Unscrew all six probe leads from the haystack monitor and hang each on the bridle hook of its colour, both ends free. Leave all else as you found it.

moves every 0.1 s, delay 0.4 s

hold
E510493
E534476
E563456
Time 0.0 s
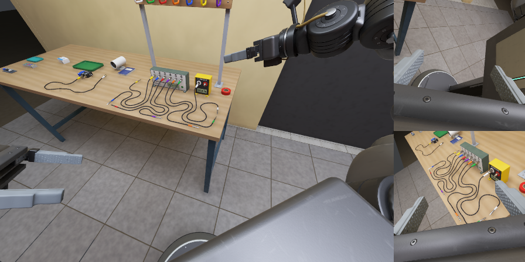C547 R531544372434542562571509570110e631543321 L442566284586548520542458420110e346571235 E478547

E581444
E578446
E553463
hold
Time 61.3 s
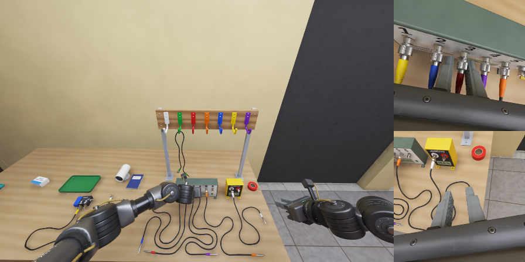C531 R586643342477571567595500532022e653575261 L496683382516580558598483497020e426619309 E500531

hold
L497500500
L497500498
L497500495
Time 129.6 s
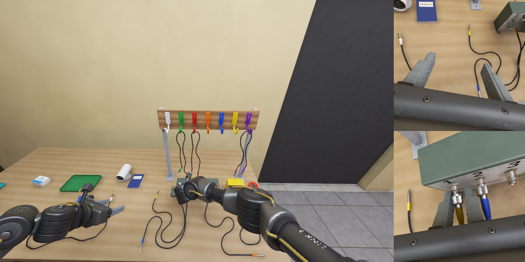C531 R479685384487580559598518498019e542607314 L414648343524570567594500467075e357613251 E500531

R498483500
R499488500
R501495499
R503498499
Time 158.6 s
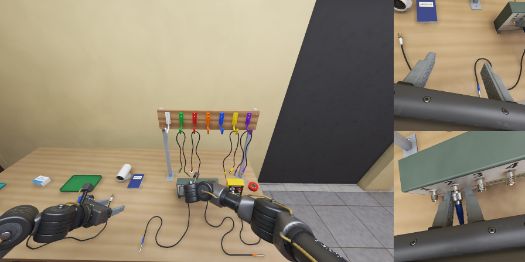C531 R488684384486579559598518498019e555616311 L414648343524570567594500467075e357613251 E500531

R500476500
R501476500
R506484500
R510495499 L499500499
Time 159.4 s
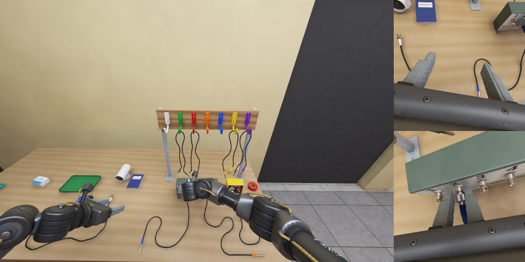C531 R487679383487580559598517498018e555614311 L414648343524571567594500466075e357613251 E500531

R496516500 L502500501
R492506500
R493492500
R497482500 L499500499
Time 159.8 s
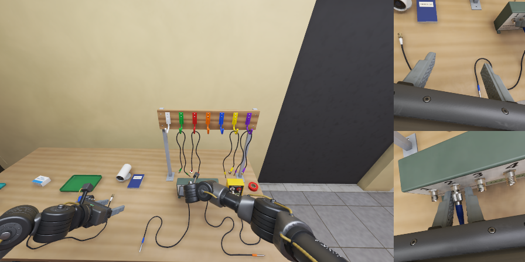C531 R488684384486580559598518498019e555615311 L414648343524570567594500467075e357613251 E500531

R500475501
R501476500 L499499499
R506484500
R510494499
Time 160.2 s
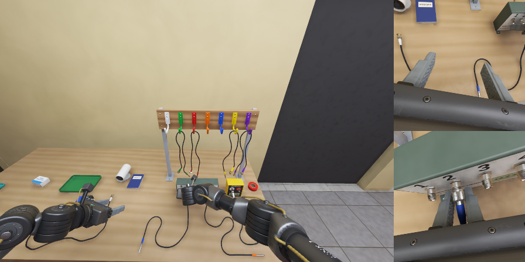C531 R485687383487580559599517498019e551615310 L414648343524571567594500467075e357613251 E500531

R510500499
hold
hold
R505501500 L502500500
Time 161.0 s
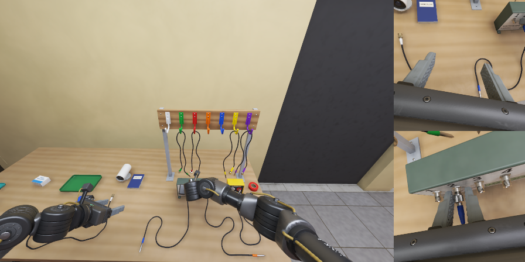C531 R489679383486580559598518498019e558615311 L414648343524570567594500466075e357612251 E500531

R502522500 L501500500
R502526500
R498522500 L500500500
R493512500
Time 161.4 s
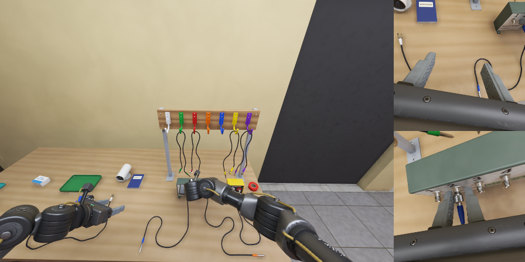C531 R489679383486579559598518499020e558615312 L414648343524570567594500467075e358613251 E500531

R492499500
R495486500
R500479500 L500500500
R500475500
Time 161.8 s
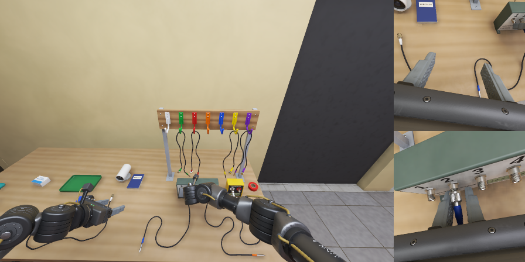C531 R487687383486580559598518498019e554616310 L414648343524570567594500467075e358613251 E500531

R503480500e510500502 L499500499
R508488500
R509501499
R507514500 L501500500
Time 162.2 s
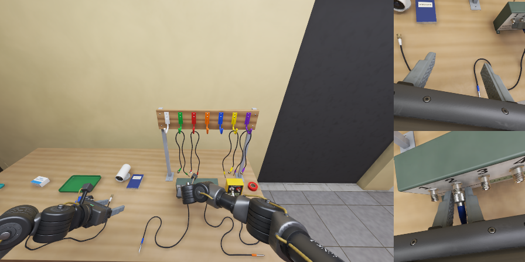C531 R486684383488580559598517498019e552615310 L414648343524571567594500467075e357612250 E500531

R502522500
R501526500 L501500501
R498521500 L501500501
R493511500
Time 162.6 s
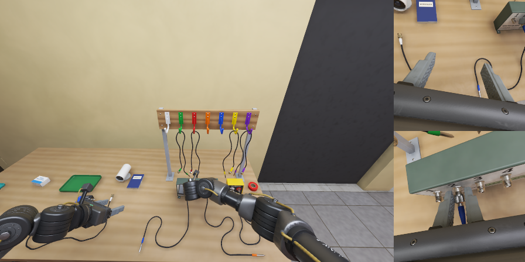C531 R488679383487580559598518498019e557615311 L414648343524570567594500467075e357612251 E500531

R492497500 L502499500
R495485500 L501499500
R499479500 L499500499
R500477500 L499500499
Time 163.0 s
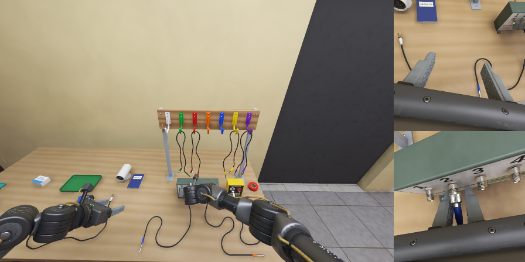C531 R487687383487580559598518498019e553616310 L414648343524570567594500467075e357613251 E500531

R503481500
R509490500
R510502500
R507514500
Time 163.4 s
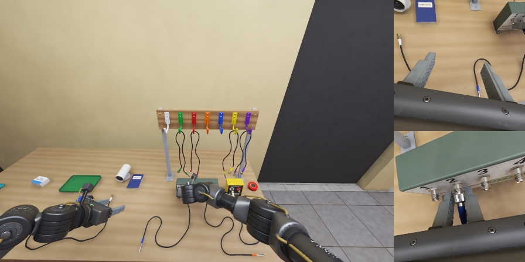C531 R486684383488580559599517498019e552615310 L414647343524570567594500466075e357613251 E500531

R502521500
R500525500
R498520500 L502500501
R493510499
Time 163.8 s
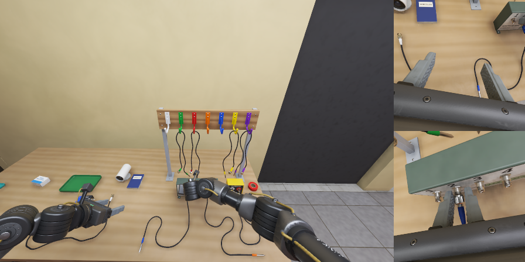C531 R488679383487580559598518498019e557615311 L414648343524570567594500466075e357612251 E500531

R492497499
R495486500
R499482501 L499500499
R499484500
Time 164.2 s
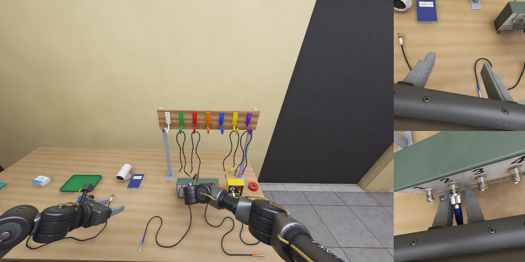C531 R487687383487580559598518498019e553616310 L414648343524570567594500467075e357613251 E500531

R500490500
R503496500
R503499500
R503500500
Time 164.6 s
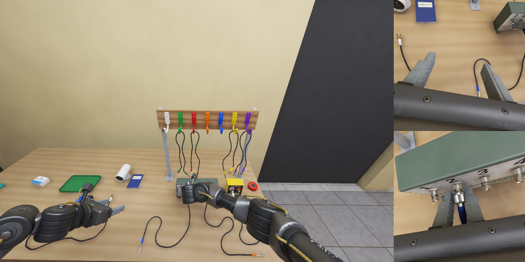C531 R486684383488580559598517498019e552615310 L414648343524570567594500466075e357613251 E500531

hold
hold
R500500500500500500482
hold
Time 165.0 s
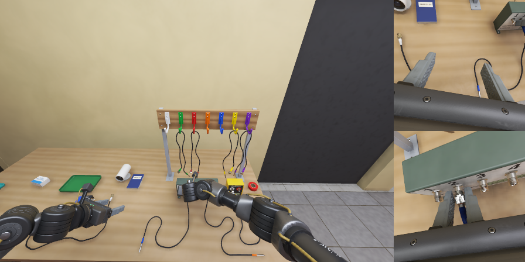C531 R487682383487580559598517498018e554615311 L414648343524570567594500467075e357613251 E500531

hold
hold
hold
hold
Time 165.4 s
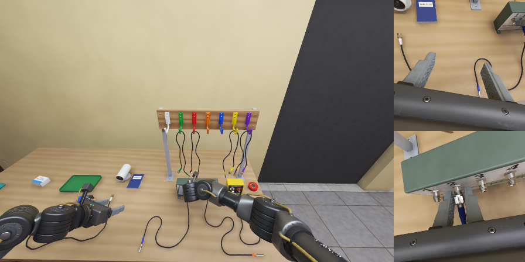C531 R487682383487580559598517498018e555615311 L414648343524571567594500467075e357613251 E500531

R500500498
R500500494
R501500493
hold
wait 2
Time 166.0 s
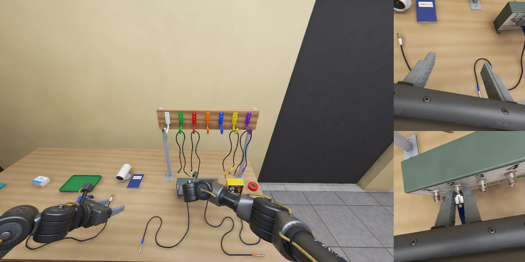C531 R487682383487580559598517498014e555615311 L414648343524571567594500467075e357613251 E500531

hold
R500500492
R499497484500499500500
R499482475501493499500
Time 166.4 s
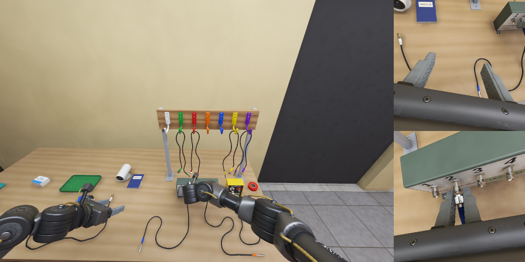C531 R487682382487580559598517498014e556616311 L414648343524570567594500467075e357613251 E500531

R498465473502486498500
R498451477503482498500
R497444485504481499500e520493505
R497439494505482500500e514489507
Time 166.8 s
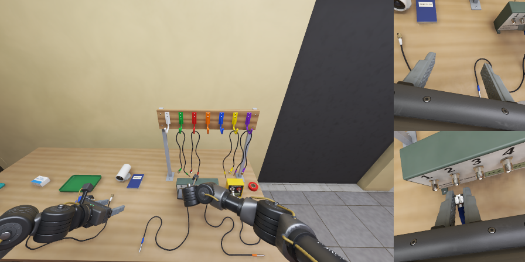C531 R487681377487580559599517499014e558617310 L414648343524571567594500466075e357613251 E500531

R497437499505484502500
R497436503506486504500
R497435504507486505500
R497435504508487507500
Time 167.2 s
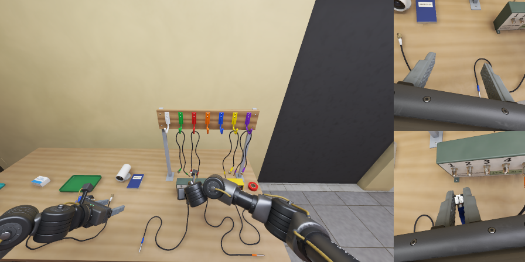C531 R486662369474577558596515523014e567616311 L414648343524570567594500466075e357613251 E500531

R497434505509488508500
R497435505509488509500
R497435506509489509500
R497434506510490509500
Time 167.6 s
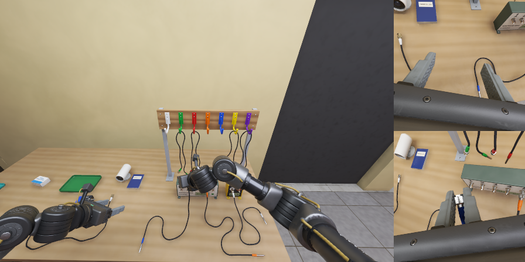C531 R485637370459570559589516542014e572610315 L414648343524570567594500466075e357613250 E500531

R498435506509491510500e510483506
R498435506509492510500
R499435506508493511500
R499435506508495511500
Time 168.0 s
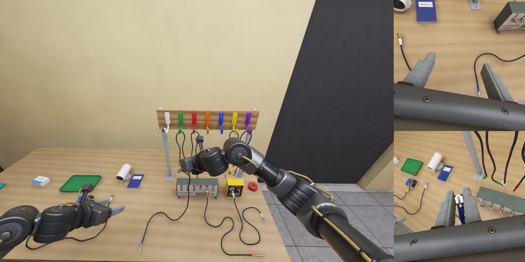C531 R484612372443557559579520558014e578601319 L414648343524570567594500466075e357613250 E500531

R500436506507496510500
R500440506505498509500
R500445506504499509500
R500449506503500509500
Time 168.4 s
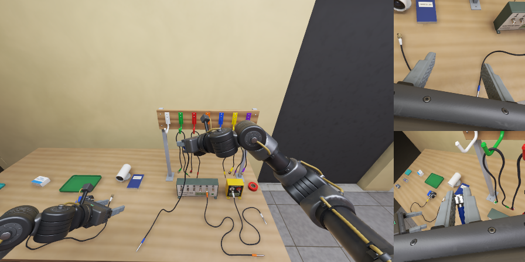C531 R483587374430542558570523568014e582593321 L414648343524570567594500466075e357613250 E500531

R501450507503501509500
R502450507502501509500
R503450507502502509500e493481505
R504451508502502508500
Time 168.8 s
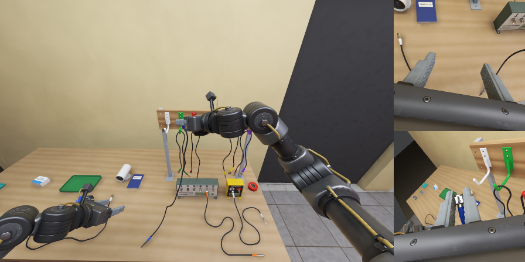C531 R483564377424529559565526571014e582584324 L414648343524570567594500467075e357613251 E500531

R504451508502503508500
R506450509503503509500
R508451508503504509500
R512452508503504508500
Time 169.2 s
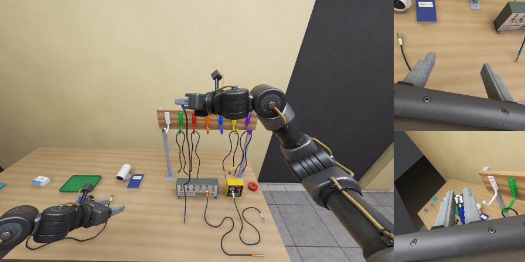C531 R484544380423518561563532571014e581576326 L414648343524570567594500467075e357613251 E500531

R515451508503504508500
R519454508503504507500
R523456508503504507500
R526464507502504506500
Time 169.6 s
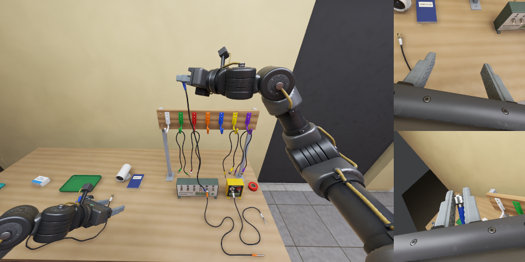C531 R486527383423508564562536570014e579568328 L414648343524570567594500467075e357613251 E500531

R527471507501504506500e508490499
R526478505501504504500e509493498
R524484504501504503500e509496498
R523488502501504502500
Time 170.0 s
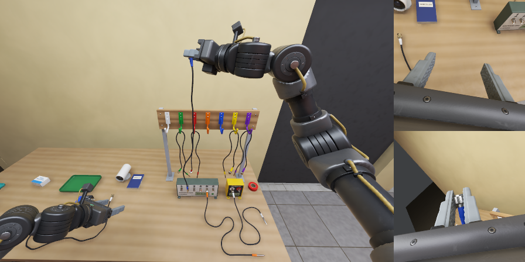C531 R494507386427497568562539568014e581559328 L414648343524570567594500467075e357613251 E500531

R523492501501504501500
R520495501501504501500
R517498501500504500500
R514500501500504500500
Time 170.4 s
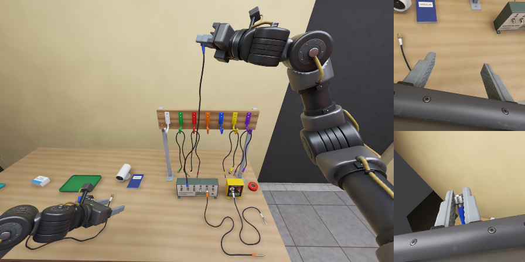C531 R504499388431493572563542565014e584556327 L414647343524570567594500467075e357612251 E500531

R512500500500504500500
R508500500500503500500
hold
hold
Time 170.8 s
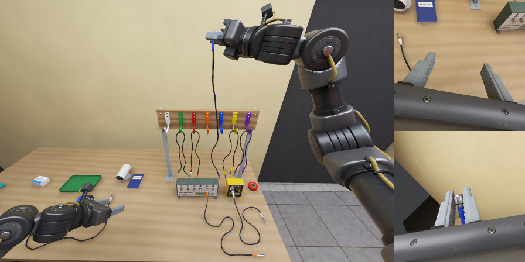C531 R511497388435491576566542562014e589555326 L414647343524571567594500466075e357612251 E500531

hold
hold
hold
hold
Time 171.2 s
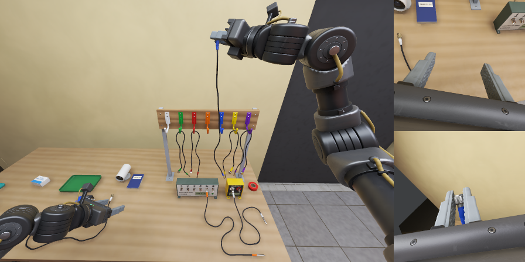C531 R514497388438491578568542560014e591555326 L414647343524570567594500467075e357612251 E500531

hold
hold
hold
hold
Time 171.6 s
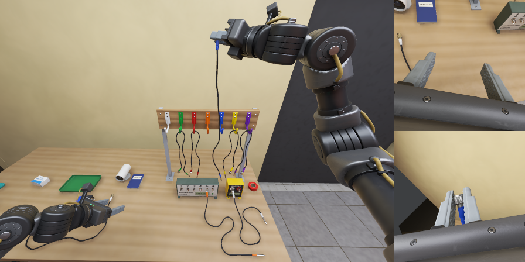C531 R514497388438491578568542560014e591555325 L414647343524571567594500467075e357612251 E500531

hold
hold
hold
hold
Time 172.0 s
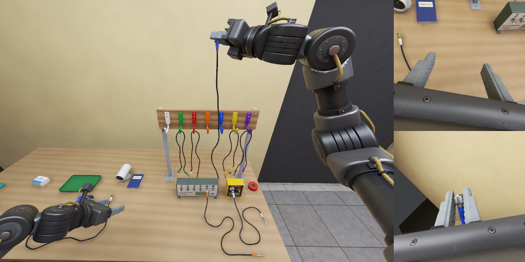C531 R514497388438491578568542560014e591555326 L414647343524571567594500467075e357612251 E500531

hold
hold
hold
hold
